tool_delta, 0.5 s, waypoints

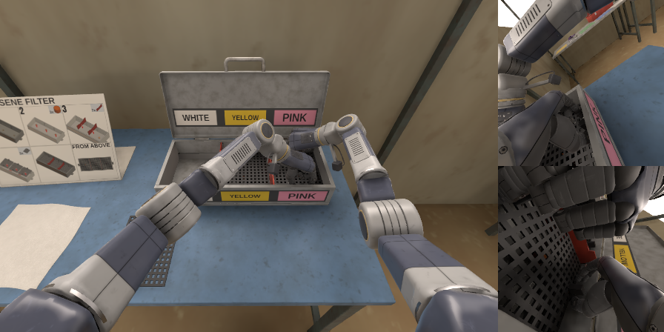R 167 551 630, -6 81 59, -100 -5 -4, 33, tips 15 25 125, 24 69 125, 8 78 126, -10 41 64, -22 39 59. L 169 548 455, 16 99 -5, -99 16 -2, 16, tips 15 -25 124, 15 -69 126, 6 -43 73, -10 -41 64, -22 -40 58. Base. Head 0 45. Camera 616, 0 71 70, 100 0 0

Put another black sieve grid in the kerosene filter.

R500500500500500500497t500499500i501500500m498494501r500500501l500500500 L504496447500499500499t500501500i500501500m500500501r500501502l501501502 B500500500
